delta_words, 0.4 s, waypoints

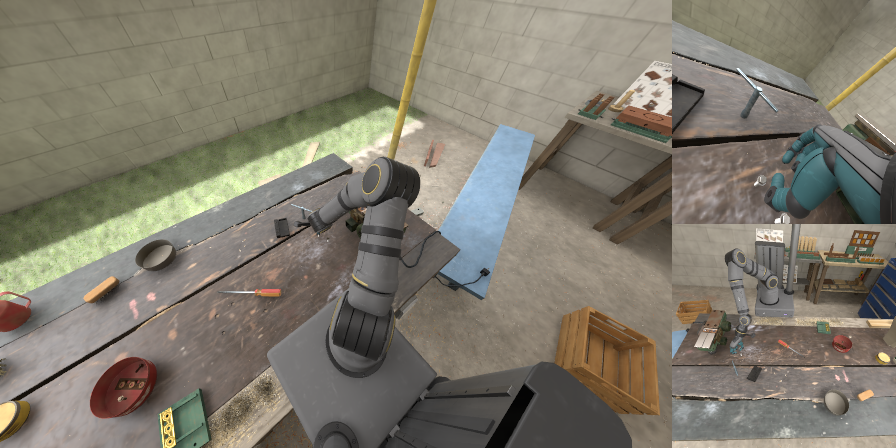R -63 718 547, -14 99 2, 23 1 97, 8, tips 15 24 90, 15 54 92, 5 37 62. Base. Head -38 52. Camera 1561, 0 78 62, 100 0 0

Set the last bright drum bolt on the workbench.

R right 122 up 128 away 34 tipnear 3 cw 1 tipright 4 close 1t500500500i500500500m500500499 B500500500 E500500
